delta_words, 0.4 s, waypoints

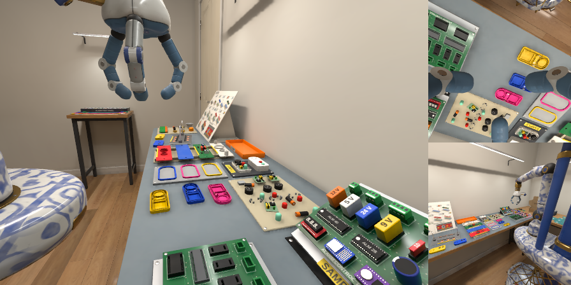R -106 11 306, 1 100 0, -21 0 98, 54, tips 0 -35 136, 30 17 137, -31 18 137. Base. Camera 265, 0 26 97, 100 -2 0

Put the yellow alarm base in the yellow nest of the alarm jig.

R away 1 open 1t500500500i500501501m500500500 B541456529
